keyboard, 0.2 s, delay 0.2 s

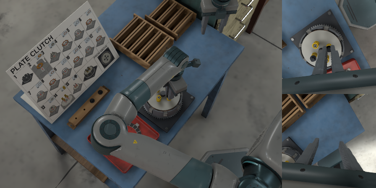R 288 1162 861, 0 100 0, 99 0 11, 60. L 116 1249 614, 0 100 0, 45 0 -89, 11. Camera 2140, 0 90 44, 100 0 0

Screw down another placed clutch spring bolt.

L> s1 z15
